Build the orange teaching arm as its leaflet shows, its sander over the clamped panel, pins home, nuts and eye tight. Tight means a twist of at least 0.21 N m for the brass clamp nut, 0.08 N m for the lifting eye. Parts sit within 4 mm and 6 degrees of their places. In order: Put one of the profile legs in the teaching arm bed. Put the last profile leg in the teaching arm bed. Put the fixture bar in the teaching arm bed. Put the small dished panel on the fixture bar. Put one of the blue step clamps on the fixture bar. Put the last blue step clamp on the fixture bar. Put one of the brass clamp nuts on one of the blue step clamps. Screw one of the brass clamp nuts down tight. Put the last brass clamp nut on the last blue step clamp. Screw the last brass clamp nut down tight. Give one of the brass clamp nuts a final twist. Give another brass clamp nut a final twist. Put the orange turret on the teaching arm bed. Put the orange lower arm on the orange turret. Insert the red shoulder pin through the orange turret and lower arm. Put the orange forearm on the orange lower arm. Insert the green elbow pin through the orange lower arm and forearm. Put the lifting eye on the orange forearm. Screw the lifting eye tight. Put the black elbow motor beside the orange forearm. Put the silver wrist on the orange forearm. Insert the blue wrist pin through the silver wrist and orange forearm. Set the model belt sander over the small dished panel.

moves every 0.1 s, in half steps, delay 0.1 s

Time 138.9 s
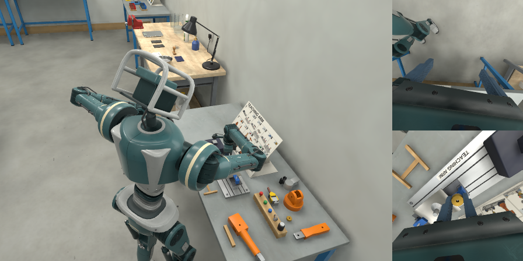C538 R555779532499600499522501597025e573708461 L433764551500600500484500599110e364683536

R499500499499608501500
R499500499499584501500e497506500
R499500499499544501500
hold
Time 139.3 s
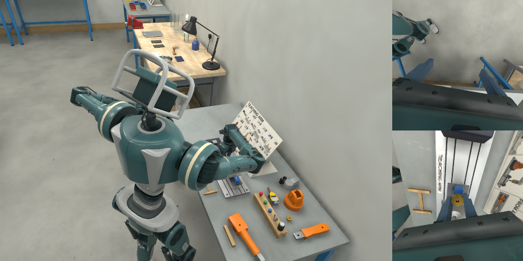C538 R555779532499600499581501559025e572710461 L433764551500600500484500599110e364683536

hold
R499500499499500501514
R499500499499500501512
hold
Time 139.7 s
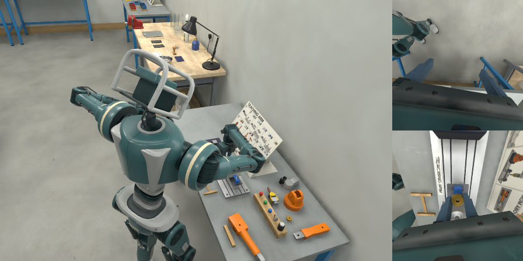C538 R555779532499600499584501554031e572710461 L433764551500600500484500599110e364683536

hold
R500500500500492500500
R500500500500454500500
R500498500500410500500
